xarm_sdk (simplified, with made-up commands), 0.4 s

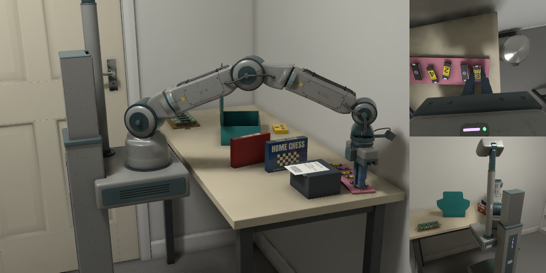R 635 -374 27, 0 0 -100, -8 -100 0, 13. Base. Camera -221 -1582 635, 28 91 -30, 95 -30 -3
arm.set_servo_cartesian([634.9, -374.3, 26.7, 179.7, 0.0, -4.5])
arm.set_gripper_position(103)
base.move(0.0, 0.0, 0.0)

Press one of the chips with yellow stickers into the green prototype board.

arm.set_servo_cartesian([625.9, -344.7, 72.0, 179.7, 0.0, -4.5])
arm.set_gripper_position(0)
base.move(0.2, 0.0, 0.0)
